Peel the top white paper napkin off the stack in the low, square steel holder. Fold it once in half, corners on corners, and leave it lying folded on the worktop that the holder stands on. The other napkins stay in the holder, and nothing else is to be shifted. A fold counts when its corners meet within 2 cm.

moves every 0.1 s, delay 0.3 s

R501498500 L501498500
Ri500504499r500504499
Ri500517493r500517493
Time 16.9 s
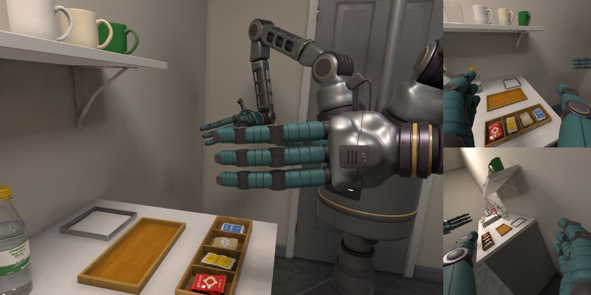C512 R505544570434507425434542563202t500381732i537616735m500616735r463616735e551428647 L520526390417513555555500583202t500620732i537383734m500383734r463383734e644420370

Ri500528487r500528487 L502499500
Ri500537478r500537478
R502499500
Ri500520485r500520485
Ri500511491r500511491
hold
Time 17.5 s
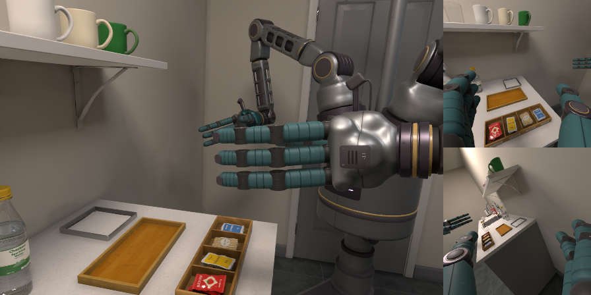C512 R506544570434507426434542563202t500381732i537653716m500616735r463653716e551428647 L520526390417513555555500583202t500620732i537383734m500383734r463383734e644420370

Rt500501500
R500499495501498499500t500506500m500494500
R498502488502495497500t500512500m500489500
R495505478503491495500t500511500m500489500
R492507469504488493500t500510499m500489499
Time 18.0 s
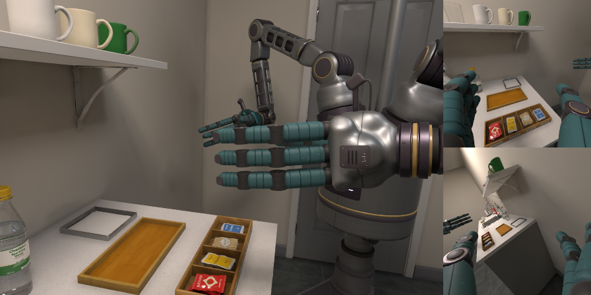C512 R506545570434507425434542562202t500381732i537664707m500616735r463664707e551428647 L520526390417513555555500583202t500620732i537383734m500383734r463383734e644420370

R489508463506487491500t500507500m500489500
R488509461508487490500t500506500m500489500
R488508460509488489500t500506500m500488500
R486507459511490489500t500507500m500489500
R485506458512492489500t500508500m500489500 L502498500
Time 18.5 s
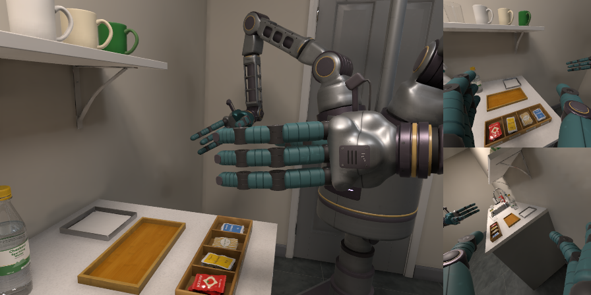C512 R500550552454521414428549550171t500397732i537664707m500596735r463664707e541420634 L520526390417513555555500583202t500620732i537383734m500383734r463383734e644420370

R485505457513494489500t500508500m500488500
R484505458514497489500t500508499m500488500
R483504458515499489500t500508499m500488500
R482504458516501491500t500509500m500488500
R481503458516503492500t500509500m500488500
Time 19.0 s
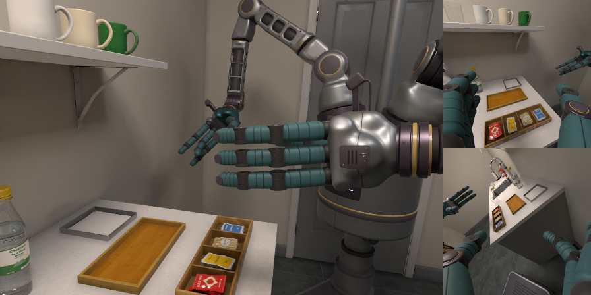C512 R492555531474543413432556548146t500406733i537664707m500580735r463664707e535410617 L520526390417513554555500584202t500620732i537383734m500383734r463383734e644420370

R481503459516505493500t500510500m500488500
R481503459516506495500t500510500m500488500
R480503458516508497500t500510500m500488500
R479503458516509499500t500510500m500488500
R483502465513509501500t500510500m500488500
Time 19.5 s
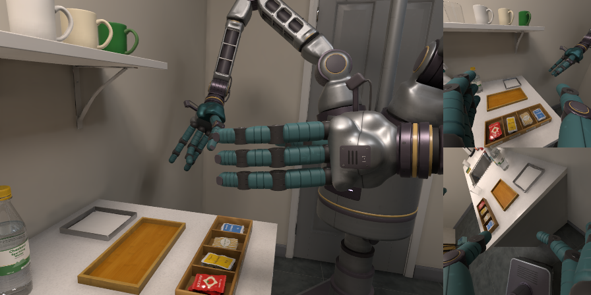C512 R480560509482568429446553565116t500419732i537664707m500563735r463664707e533398596 L520526390417513554555500584202t500620732i537383734m500383734r463383734e644420370

R489500475508507502500t500511500m500489500e496498470
R492500485505505502500t500512500m500495500e498496466
R491500487504505503500t500512500m500496500e499495460
R491501485504505503500t500512500e501495455
R491501485504505503500t500512500e504494449
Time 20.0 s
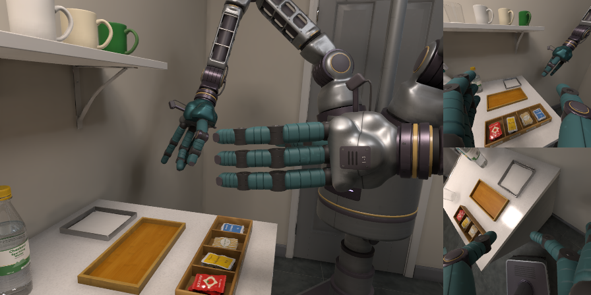C512 R470563490475583450459538583082t500435732i537664707m500545735r463664707e530394574 L520526390417513555555500583202t500620732i537383734m500383734r463383734e644420370

R491500485504505503500t500512500e506494446
R491500486504505503500t500503499i500499501m500495499r500499501e508496444
R491501486504505503500t500510497i500493506m500482495r500493506e510498444
R490501486504506503500t500504500i500501500m500501500r500501500e511500445
R490501485504506504500t500508499i500498502m500494499r500498502e513502443
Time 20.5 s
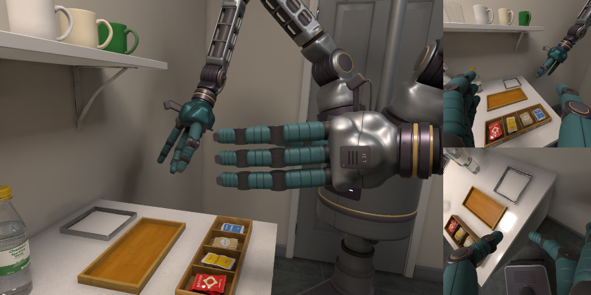C512 R465564482468585458466531589064t500450732i537664707m500542735r463664707e532391551 L520526390417513555555500583202t500620732i537383734m500383734r463383734e644420370

R489503482504506505500t500501501i500504497m500510502r500504497e517505435
R486503480504508506500m500506501
R484503478504508506500
R482504475505509507500
R478506471505511508500
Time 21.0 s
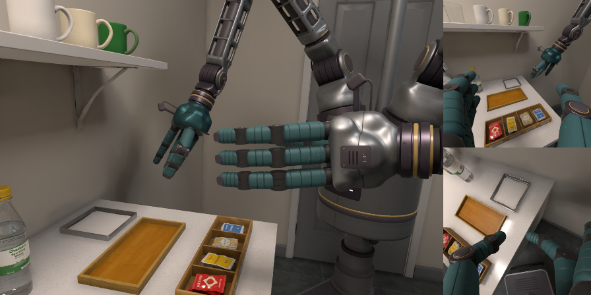C512 R458566473460586468475524594056t500456731i537664707m500540734r463664707e538391524 L520526390417513554555500584202t500620732i537383734m500383734r463383734e644420370

R475506467505513510500
R474507467505512510500
R473507467505512509500
R469509469505512508500
R467511469505513507500
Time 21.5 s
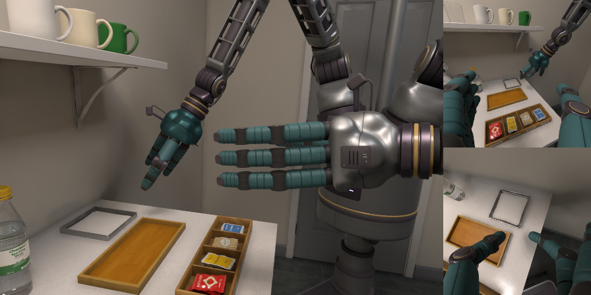C512 R445569457446583484492514599059t500455731i537664707m500543734r463664707e552404485 L520526390417513555555500584202t500620732i537383734m500383734r463383734e644420370

R466514474506514504500e500556465
R468515480507514502500e481549484
R475513491505510501500
R485508498502505500500
R494502502
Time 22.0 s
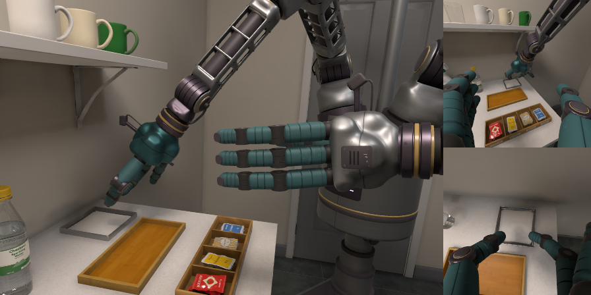C512 R427576443442581509518502598059t500455731i537664707m500543734r463664707e554429466 L520526390417513554555500584202t500620732i537383734m500383734r463383734e644419370

R498499503499500501500
hold
R499499501499499501500
R499499502
hold
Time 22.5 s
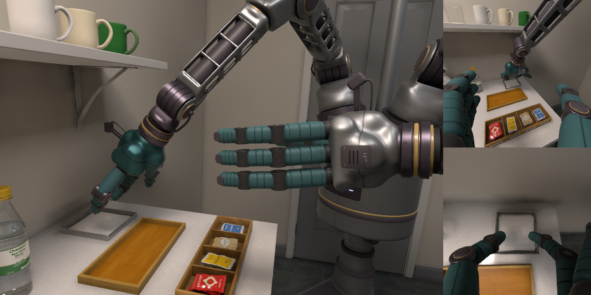C512 R423578442443581515524499597059t500455731i537664707m500543734r463664707e550434466 L521526390417513555555500583202t500620732i537383734m500383734r463383734e644419370

R499500502
R495506501499501498500e481508510
R491513501498502495500e465513519
R487520502498502494500e456517527
R488522503497501494500e456518529
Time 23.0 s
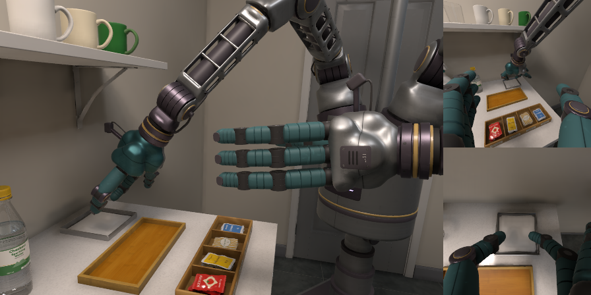C512 R422580442444581514523500597059t500455731i537664707m500543734r463664707e547435467 L521526390417513555555500583202t500620732i537383734m500383734r463383734e644419370

R491516503497500495500e468516522
R497508502e479511514
R501502501e490506507
hold
hold
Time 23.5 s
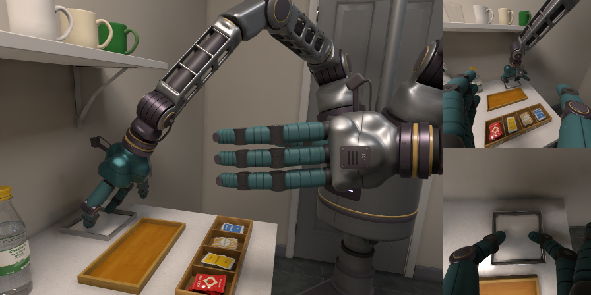C512 R417590442451586513526500597059t500455731i537664707m500543734r463664707e531442478 L520526390417513555555500583202t500620732i537383734m500383734r463383734e644419370

hold
R500499502
hold
R501498502
R501497502
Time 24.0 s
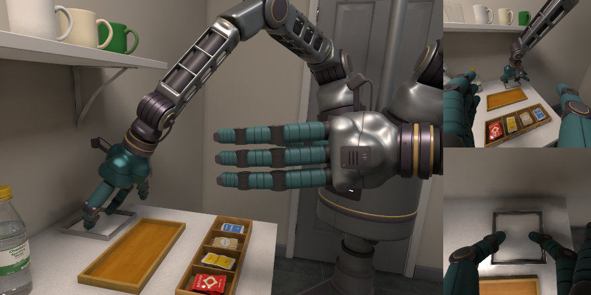C512 R417590443451586512526501597059t500455731i537664707m500543734r463664707e531441479 L520526390417513555555500583202t500620732i537383734m500383734r463383734e644420370

hold
hold
R500500502
R501503501
R502507501
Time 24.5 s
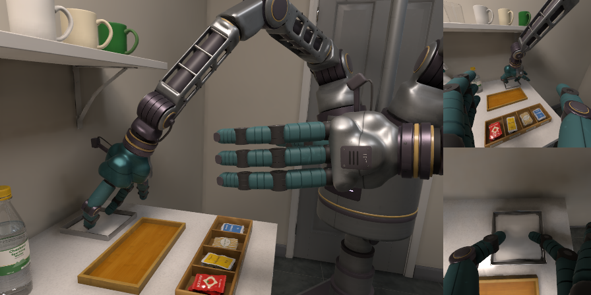C512 R418590443451586512525501597059t500455731i537664707m500543734r463664707e531441479 L520526390417513555555500583202t500620732i537383734m500383734r463383734e644420370

R501506501e492511503
R501506502e490511505
Rt500498501
hold
R501506502m500500501
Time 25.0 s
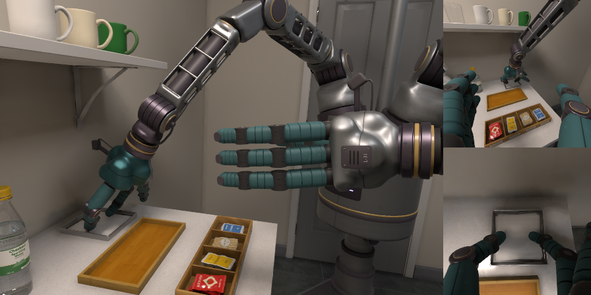C512 R418591442451586512525501597059t500456731i537664707m500543734r463664707e530442480 L521526390417513555555500583202t500620732i537383734m500383734r463383734e644420370

Rt500497501
Rt500500501m500498501
R501504502t500507501m500493501
R501502502t500510501m500489501
R501502502500500500500t500512500m500488500
Rt500513500m500487500
Rt500513500m500487500
Rt500508500m500493500
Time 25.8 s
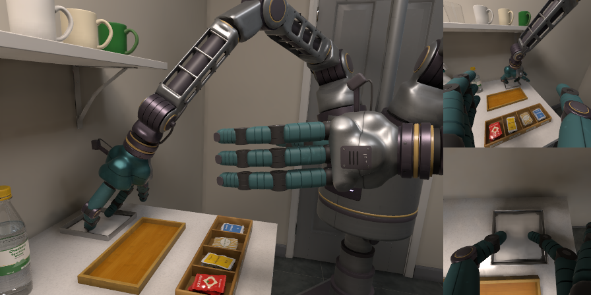C512 R418591442451586512525501597047t500461732i537664707m500536735r463664707e530442480 L520526390417513555555500583202t500620732i537383734m500383734r463383734e644420370

Rt500504499i500498502m500495498r500498502
Rt500505499i500493506m500494498r500493506
Ri500490508m500494498r500490508
Rt500505499i500490508r500490508
Ri500490508r500490508
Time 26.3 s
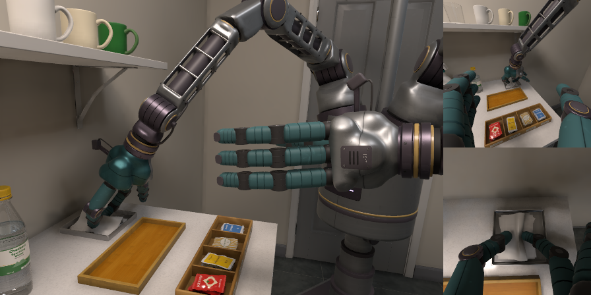C512 R418591442450586511525502597022t500472732i537664707m500523734r463664707e530441480 L520526390417513555555500583202t500620732i537383734m500383734r463383734e644420370

Ri500490507r500490507
Rm500499500
R501502504
Ri500495503m500499500r500495503
Rt500502500i500494503m500499500r500494504
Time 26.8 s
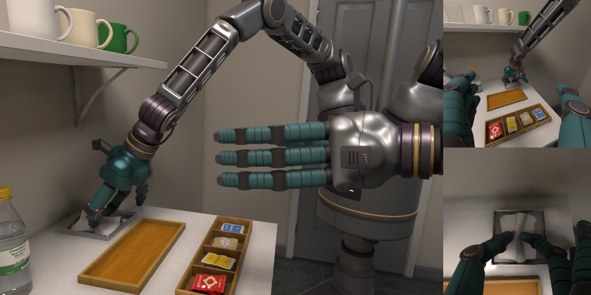C512 R418591442450586511525502597014t500476731i537647720m500518733r463647720e530441480 L520526390417513555555500583202t500620732i537383734m500383734r463383734e644420370

Ri500494503r500494504
Rt500503500r500495503
Rm500499500
hold
Rm500499500
Rt500502499m500499500
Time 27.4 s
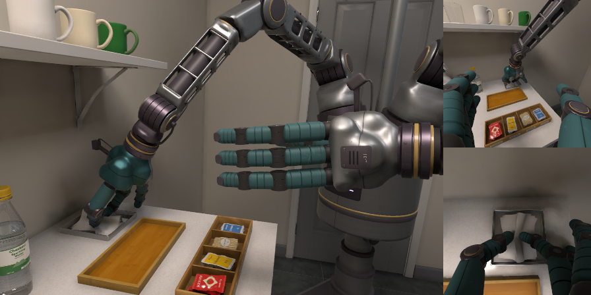C512 R418591442451586512525501597010t500478731i537638725m500516733r463642724e530442480 L520526390417513555555500583202t500620732i537383734m500383734r463383734e644420370

hold
R501499503m500499500
R501497503
R500496502t500501500r500498501
hold
Ri500502499m500501501r500501499
Ri500504498r500503498
R501498502499500500500i500505497r500505497
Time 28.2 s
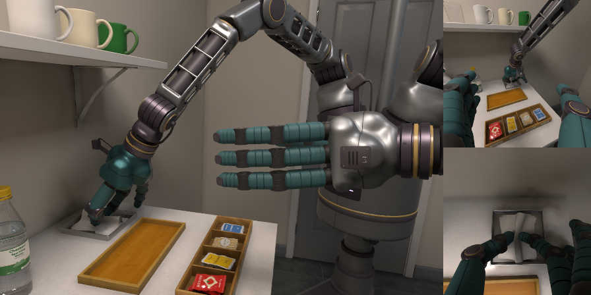C512 R418591442451586512525501597007t500479730i537638725m500515733r463639725e530441481 L520526390417513555555500583202t500620732i537383734m500383734r463383734e644420370

Ri500504498m500499500
Ri500503498r500503498
R500498501i500502499r500502499
R500494501501500500500
R500490501502500499500
R500484500
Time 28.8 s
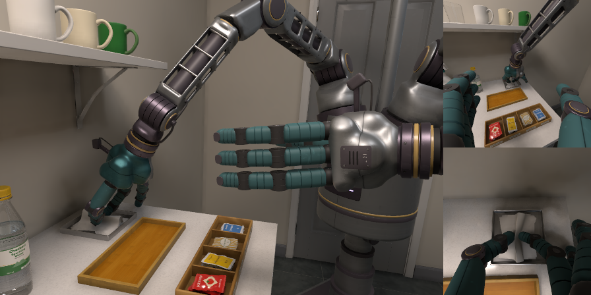C512 R418590443451586511525502597007t500480730i537644722m500515733r463644722e530441481 L520526390417513555555500583202t500620732i537383734m500383734r463383734e644419370

R500481499501501498500e490500510
R499479497502500498500e489501512
R498480497502500498500t500499501i500519485m500500501r500519485
R499485497502500498500t500502501m500498501
R499491496502500498500m500497501
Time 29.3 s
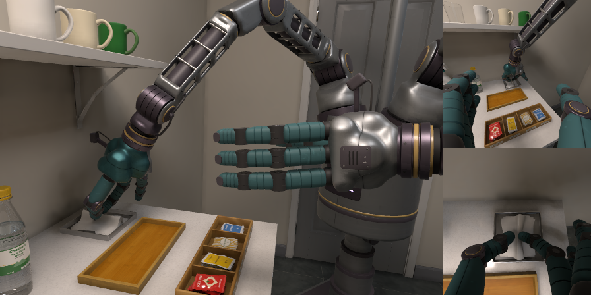C512 R418585442452587514526499597007t500480730i537645721m500515733r463645721e529438483 L520526390417513555555500583202t500620732i537383734m500383734r463383734e644420370

Rt500503501m500496501
R500499500t500504500m500495500
Rt500504501
R501497502t500505500
Rt500505500i500501500
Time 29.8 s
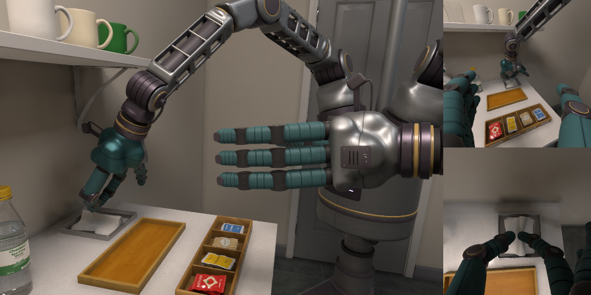C512 R417579440456588517526494596003t500481731i537663707m500513735r463663707e526439486 L520526390417513555555500583202t500620732i537383734m500383734r463383734e644420370

Rt500502499i500500501m500496499r500500501
Rt500502499i500495505m500494498r500495504
R501499503t500498499i500495504m500498498r500496504
R501500506498500501500t500491499i500499501m500509499r500499501
R501501508497500502500t500485500i500503497m500518500r500504497
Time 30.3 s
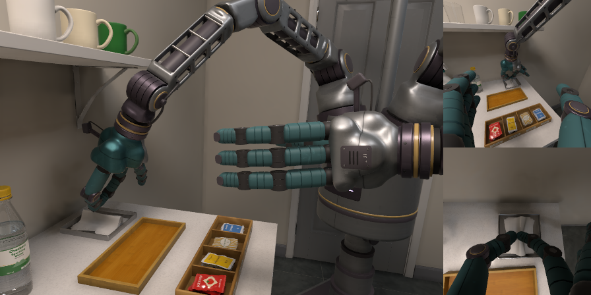C512 R417579440455588517526494597000t500485732i537664706m500510735r463664707e527438486 L520526390417513555555500583202t500620732i537383734m500383734r463383734e644420370

R502502509498500502500t500485500i500504496m500519500
R503503508498500501500m500513501
R503504507498500501500i500505496
R502504506498500501500
R502505505498500501500i500505495
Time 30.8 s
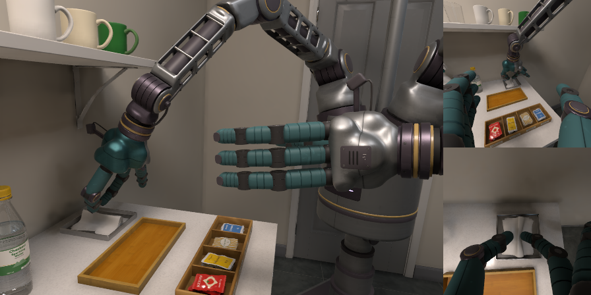C512 R418580442453587514526498597026t500471732i537660710m500526734r463664707e528435486 L520526390417513555555500583202t500620732i537383734m500383734r463383734e644420370

R501506504i500501499
R501508502
R500509501
R500510502
R501510502
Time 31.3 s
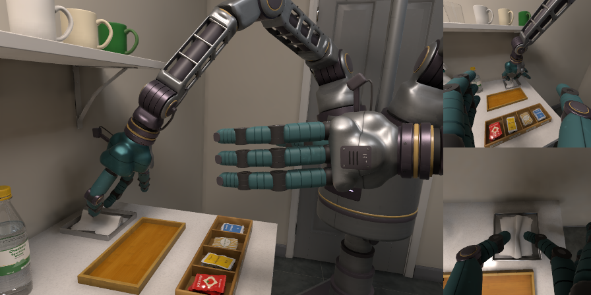C512 R418584444451587511525502597033t500468732i537665706m500529735r463664707e528435486 L520526390417513555555500583202t500620732i537383734m500383734r463383734e644420370

R501507502
R500504501
R500502501
hold
R501499501
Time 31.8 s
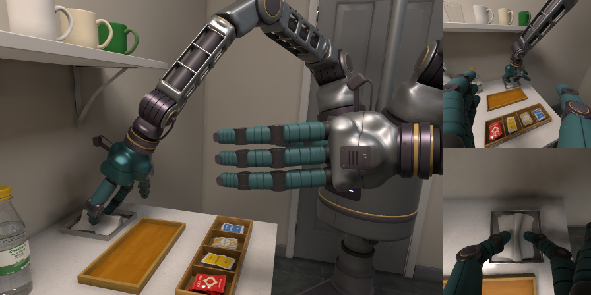C512 R418589444452587512526501597033t500468732i537664707m500529735r463664707e527439485 L520526390417513555555500583202t500620732i537383734m500383734r463383734e644420370

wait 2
Rt500501500m500498500
R500498502500500501500t500505500m500494500
hold
R501498501m500494500
Rt500505500m500494500
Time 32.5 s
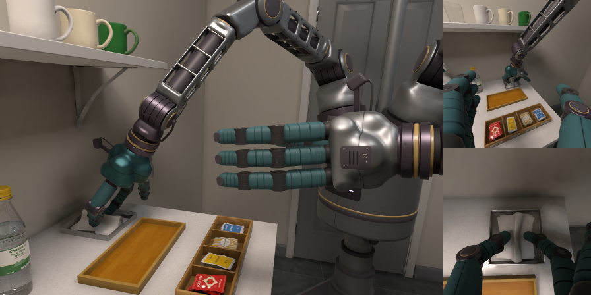C512 R418590444451586512526501597030t500469732i537664707m500528735r463664707e527439484 L520526390417513555555500583202t500620732i537383734m500383734r463383734e644420370

Rm500494500
Rt500504500m500494499
Rt500504500m500494499
Rt500504500m500495500
Rt500504500m500496500
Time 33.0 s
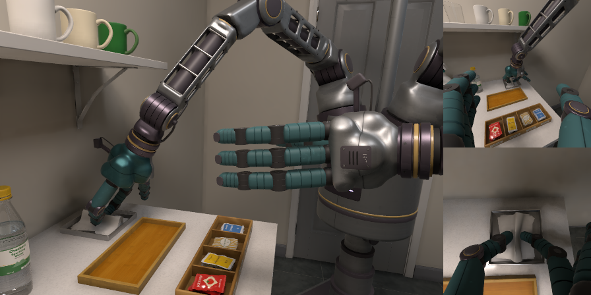C512 R418590444451586512526501597014t500476732i537664707m500518735r463664707e528439484 L520526390417513555555500583202t500620732i537383734m500383734r463383734e644420370

Rt500504500m500496500
Rt500504500m500495500
Rt500504500m500495500
Rt500504500m500495500
Rt500505500m500495500
